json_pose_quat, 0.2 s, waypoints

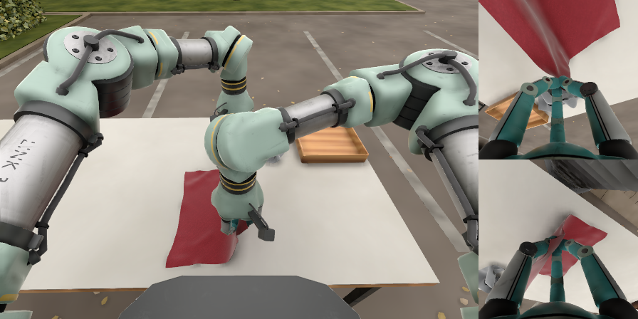R 348 5 955, 0 2 -100, -1 100 2, 0, tips 0 -7 148, 0 8 147, -8 1 149. L 611 6 984, 0 -4 -100, -1 100 -4, 0, tips 0 8 148, 4 -2 145, -5 -6 149. Base. Head 0 45. Camera 108 -1 1398, 70 0 -71, 0 -100 0
{"right": {"position": [0.348, 0.005, 0.955], "rotation": [0.001, 0.006, -1.000, -0.009], "gripper": 0.000, "thumb": [0.000, -0.007, 0.148], "index": [0.000, 0.008, 0.147], "middle": [-0.008, 0.001, 0.149]}, "left": {"position": [0.611, 0.006, 0.984], "rotation": [0.001, 0.005, -1.000, 0.020], "gripper": 0.000, "thumb": [0.000, 0.008, 0.148], "index": [0.004, -0.002, 0.145], "middle": [-0.005, -0.006, 0.149]}, "base": [0.000, 0.000, 0.000], "head": [0.002, 0.784]}

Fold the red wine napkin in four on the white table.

{"right": {"position": [0.347, 0.017, 0.953], "rotation": [-0.003, 0.002, -1.000, 0.017], "gripper": 0.008, "thumb": [0.000, 0.008, 0.140], "index": [-0.013, -0.008, 0.136], "middle": [0.012, -0.007, 0.137]}, "left": {"position": [0.611, 0.020, 0.979], "rotation": [0.002, 0.005, -1.000, 0.029], "gripper": 0.012, "thumb": [0.000, -0.010, 0.138], "index": [-0.013, 0.007, 0.134], "middle": [0.015, 0.008, 0.133]}, "head": [0.003, 0.784]}
